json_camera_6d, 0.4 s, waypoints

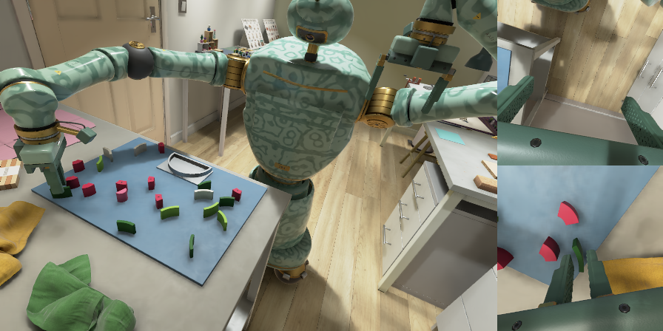R -429 43 569, -14 82 55, 35 56 -75, 18. L 331 -144 559, -14 82 55, 93 30 -21, 110. Base. Camera 1218, 15 -82 -55
{"right": {"position": [-0.429, 0.043, 0.569], "rotation": [0.926, -0.083, 0.367, 0.348, 0.564, -0.749], "gripper": 0.018}, "left": {"position": [0.331, -0.144, 0.559], "rotation": [0.335, -0.485, 0.808, 0.931, 0.302, -0.205], "gripper": 0.110}, "base": [0.000, 0.000, 0.000]}

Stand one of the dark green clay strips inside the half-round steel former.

{"right": {"position": [-0.430, 0.048, 0.573], "rotation": [0.926, -0.083, 0.368, 0.348, 0.562, -0.750], "gripper": 0.018}, "left": {"position": [0.331, -0.145, 0.559], "rotation": [0.335, -0.484, 0.808, 0.931, 0.302, -0.205], "gripper": 0.110}, "base": [0.000, 0.000, 0.000]}
